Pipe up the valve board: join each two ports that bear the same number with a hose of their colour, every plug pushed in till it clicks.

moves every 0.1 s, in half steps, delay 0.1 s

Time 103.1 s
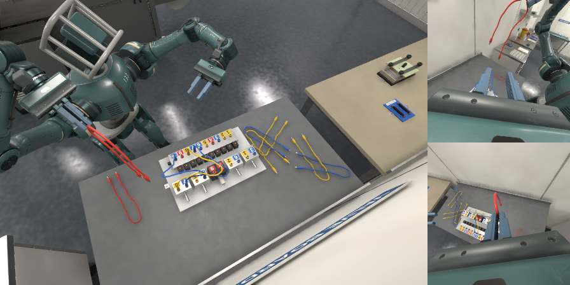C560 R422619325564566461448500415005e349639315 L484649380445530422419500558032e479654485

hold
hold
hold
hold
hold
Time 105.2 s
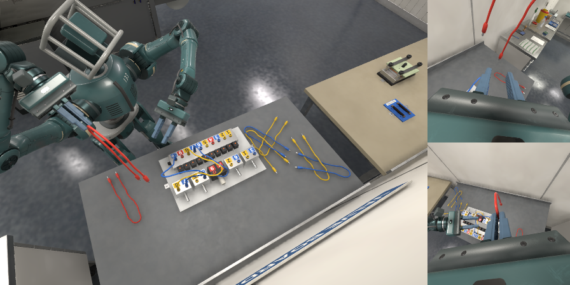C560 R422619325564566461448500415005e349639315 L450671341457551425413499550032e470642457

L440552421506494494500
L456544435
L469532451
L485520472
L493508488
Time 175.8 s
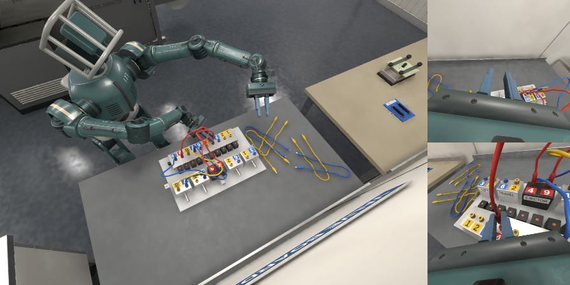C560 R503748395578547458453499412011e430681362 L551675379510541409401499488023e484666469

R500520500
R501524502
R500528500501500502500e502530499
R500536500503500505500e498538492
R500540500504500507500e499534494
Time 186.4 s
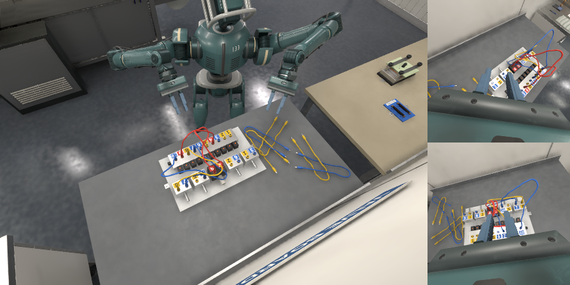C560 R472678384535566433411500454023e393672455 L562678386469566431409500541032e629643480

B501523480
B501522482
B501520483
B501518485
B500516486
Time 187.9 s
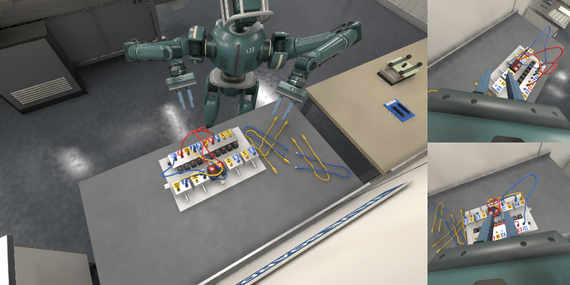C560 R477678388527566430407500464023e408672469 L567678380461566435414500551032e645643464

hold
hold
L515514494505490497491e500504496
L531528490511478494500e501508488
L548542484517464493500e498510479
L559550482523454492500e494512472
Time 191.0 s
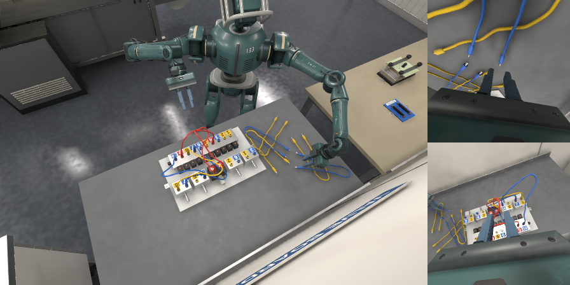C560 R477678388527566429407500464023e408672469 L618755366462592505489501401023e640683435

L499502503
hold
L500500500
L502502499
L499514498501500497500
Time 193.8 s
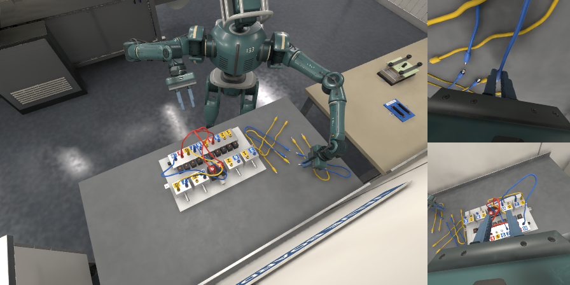C560 R476678388527566429407500464032e408672469 L620757365471596504484500401011e639683434

L555432500495524469500
L555430500491524466500e515470519
L558426498489524467500e518478522
L563422498487526466500e520470528
L564418497484528466500
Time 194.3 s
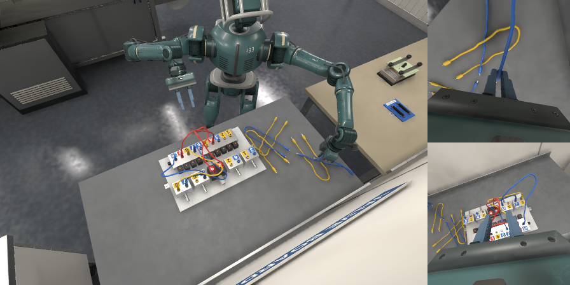C560 R476678388527566429407500464032e408672469 L634739365498600500465500406011e642674439

L563412496481528465500
L562408497481528465500
L555400500478530464500e532484547
L546392505475532466500
R508500498497494499500 L526384511473532467500
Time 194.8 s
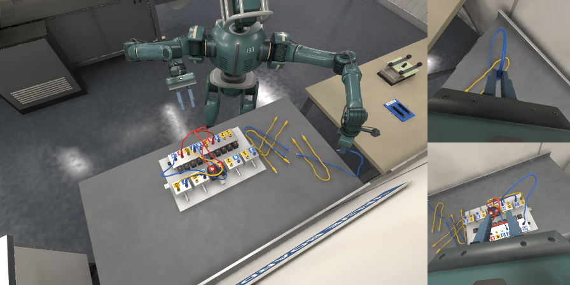C560 R477678388527566430407500464032e408672469 L651713365529593478439500421011e651666452

R521500493495486498500 L503380519473530471500
R539500484494474497500 L480384526475526475500
R558500478490460494500 L461392532479522482500
R568500475486452491500 L444400535483518484500e506480528
R571502476485450490500 L434406538484516488500e500474521
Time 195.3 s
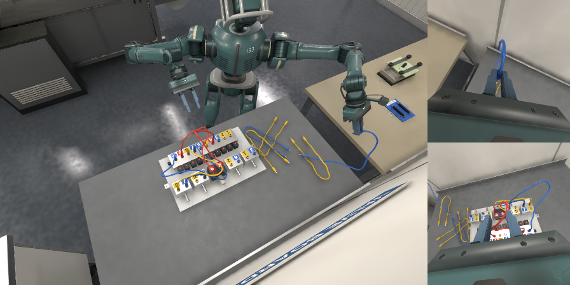C560 R484678386541561433414500448032e409674466 L649686370539579452423500437011e656664462

R572500478487452489500 L429410538485516490500e494472514
R573500479489450488500 L429412538486516491500
R571500480488450486500 L432416538486514491500
R568500479490450485500 L432416538486514491500
R569500481492450484500 L431416537486514491500
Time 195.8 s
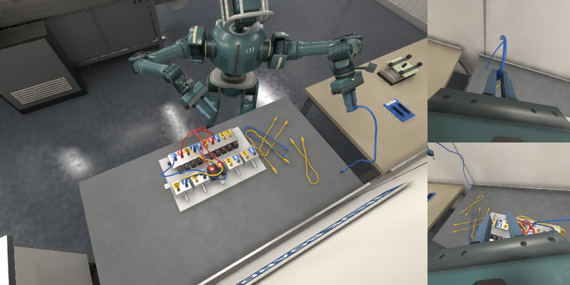C560 R503678380573549452445500416032e415682455 L632662380538567436414500448011e655657466

R568500482494452485500 L433416536486514491500
R566500483494452485500 L433418536486514494500e478456510
R561498483494454485500 L436420537486514494500e477456512
R552500486495460487500 L436420537486514494500e476458510
R536500492498472492500 L436420537486514494500e472458508
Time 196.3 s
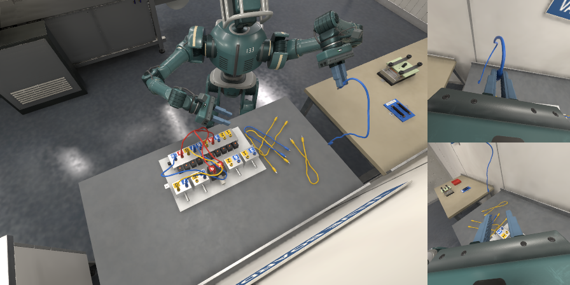C560 R520678375593535487486500401032e433690439 L614640390533556424409500460011e649647468

R520500496500486496500 L436422534486514494500
L439424535486514494500e472466499
L449438527489512497500e475478491
R499500498500500500500 L466458518492508498500
L482478509
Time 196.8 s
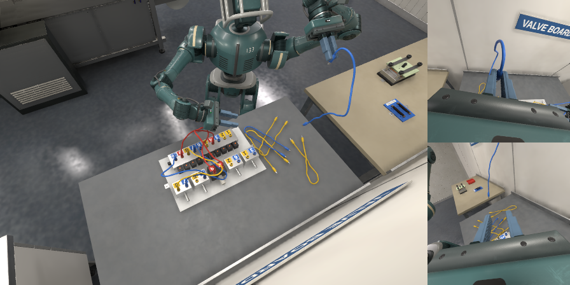C560 R526678374595531499499500400032e441691435 L598621399526544414404500471011e642637468

L493490504
L498498501498500501500
hold
hold
hold
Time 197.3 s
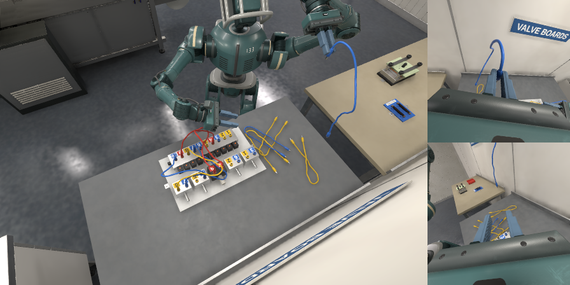C560 R526678373595531500500500400032e441691434 L596618400525542413404500472011e641636468

hold
hold
hold
hold
hold
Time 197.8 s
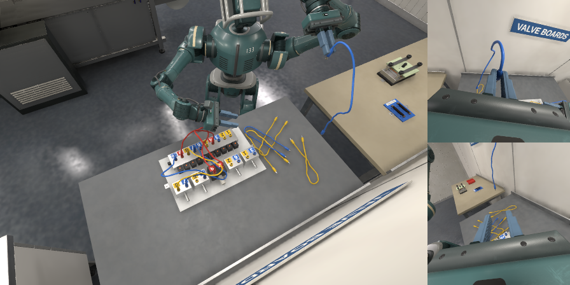C560 R526678373595531500499500400032e441691434 L596618400525542413404500472011e641636468

hold
hold
hold
hold
hold
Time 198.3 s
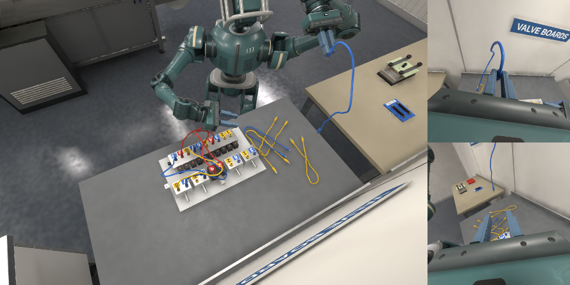C560 R526678373595531500499500400032e441691434 L596618400525542413404500472011e641636468

hold
hold
hold
hold
hold
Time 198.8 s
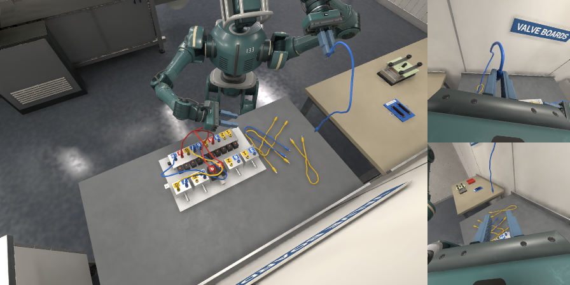C560 R526678373595531500499500400032e441691434 L596618400525542413404500472011e641636468

hold
hold
hold
hold
hold
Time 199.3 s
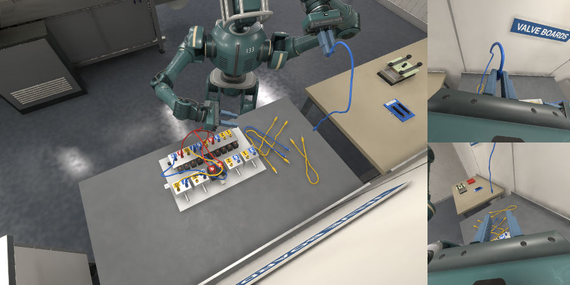C560 R526678373595531500499500400032e441691434 L596618400525542413404500472011e641636468

hold
hold
hold
hold
hold
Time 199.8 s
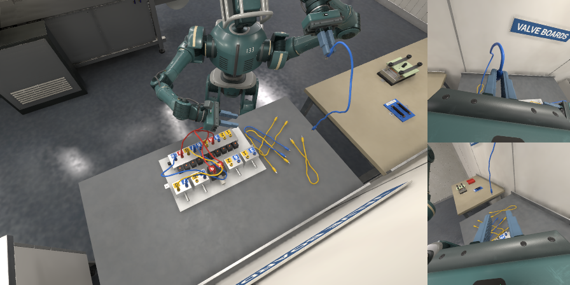C560 R526678373595531500499500400032e441691434 L596618400525542413404500472011e641636468

hold
hold
hold
hold
hold
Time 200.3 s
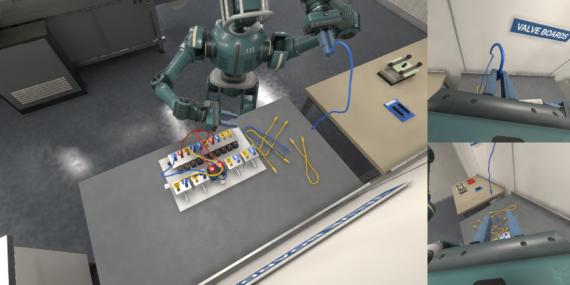C560 R526678373595531500499500400032e441691434 L596618400525542413404500472011e641636468

hold
hold
hold
hold
hold
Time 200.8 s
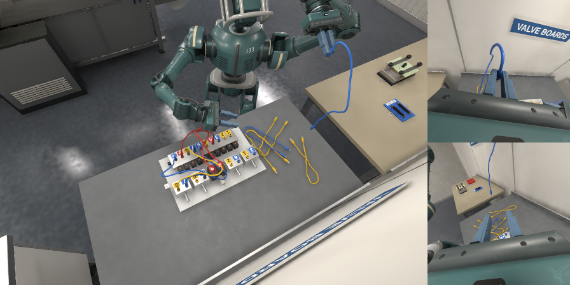C560 R526678373595531500499500400032e441691434 L596618400525542413404500472011e641636468

hold
hold
hold
hold
hold
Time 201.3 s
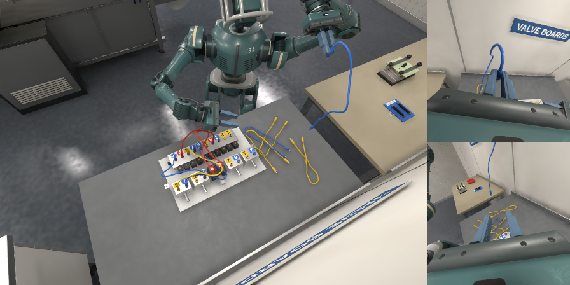C560 R526678373595531500499500400032e441691434 L596618400525542413404500472011e641636468

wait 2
L481500503
L459500508
L433498515
L421498517
L429500515
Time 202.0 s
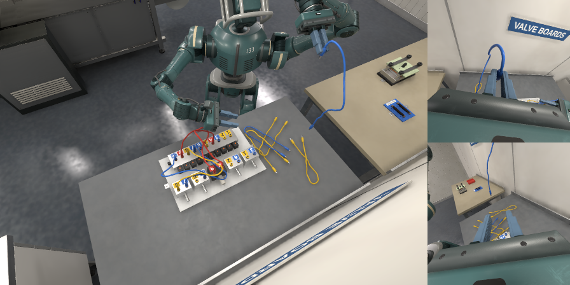C560 R526678373595531500499500400032e441691434 L586618402525542413404500472011e634631466

L448502512
L474500507
L490500503
hold
hold
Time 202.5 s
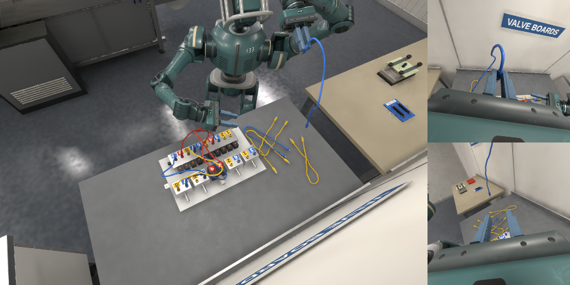C560 R526678373595531500499500400032e441691434 L577618404525542413404500472011e629628465

hold
hold
hold
hold
hold
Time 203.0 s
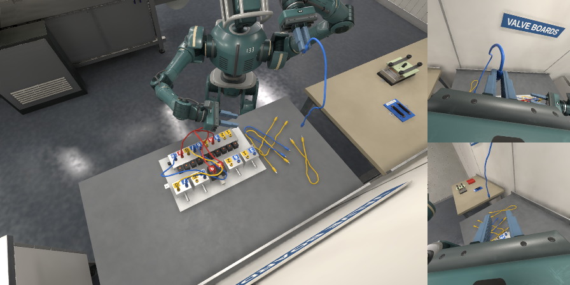C560 R526678373595531500499500400032e441691434 L577618404525542413404500472011e629628465

hold
hold
hold
hold
hold
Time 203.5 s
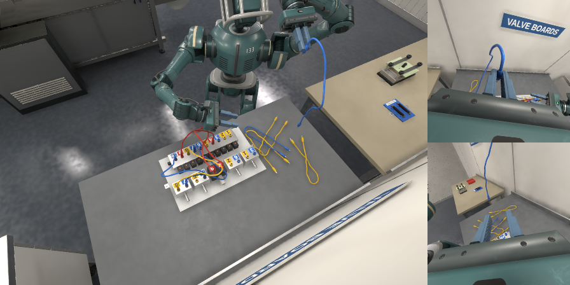C560 R526678373595531500499500400032e441691434 L577618404525542413404500472011e629628465

hold
hold
hold
hold
hold
